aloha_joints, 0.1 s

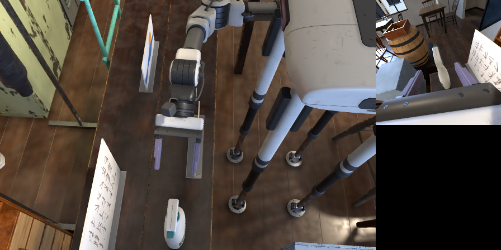R joints -91 90 -70 84 -88 49 -3, -326 438 303, -88 4 -47, 6 100 -2, 78. Torso joints 512. Camera -595 391 1048, 46 3 -89, 7 -100 0
[-1.581, 1.575, -1.216, 1.464, -1.541, 0.848, -0.050, 0.71, 0.512]

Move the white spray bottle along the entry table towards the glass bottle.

[-1.632, 1.576, -1.239, 1.420, -1.575, 0.811, -0.030, 0.71, 0.512]
